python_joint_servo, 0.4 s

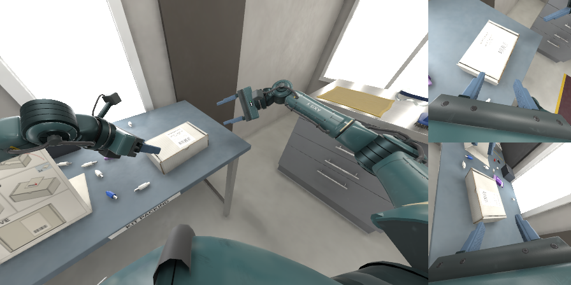R joints 66 48 -57 82 -58 57 -121, 580 -147 173, 26 87 -42, 52 24 82, 66. L joints 84 57 -77 126 -107 62 29, 459 118 158, 48 -44 -76, -68 -73 0, 62. Torso joints 333. Base. Camera 111 -17 449, 74 -15 -66, -19 -98 0
right.servo_j([1.145, 0.838, -0.998, 1.436, -1.013, 0.997, -2.111])
right.gripper.move(0.066)
left.servo_j([1.462, 0.998, -1.345, 2.201, -1.866, 1.079, 0.509])
left.gripper.move(0.062)
torso.move(0.333)
base.move(0.000, 0.000, 0.000)

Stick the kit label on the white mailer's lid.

right.servo_j([1.153, 0.839, -0.996, 1.438, -1.013, 1.003, -2.103])
left.servo_j([1.530, 1.074, -1.361, 2.256, -1.789, 1.081, 0.492])
left.gripper.move(0.066)
torso.move(0.329)
